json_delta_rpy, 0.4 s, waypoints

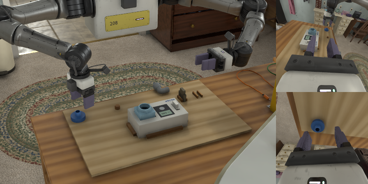R 449 -318 100, 0 0 -100, 95 32 0, 69. L 520 124 194, 1 -100 1, -100 -1 0, 36. Base. Camera 1638 -592 883, -78 32 -53, 38 92 0

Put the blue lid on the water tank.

{"right": {"position": {"x": -14.1, "y": -19.6, "z": -36.1}, "rotation": {"roll": 0.0, "pitch": 0.2, "yaw": 11.5}}, "left": {"position": {"x": 0.0, "y": 0.2, "z": 0.9}, "rotation": {"roll": 0.0, "pitch": -0.1, "yaw": 0.0}}, "base": {"forward": -0.1, "left": 0.0, "turn_left": 0.0}}
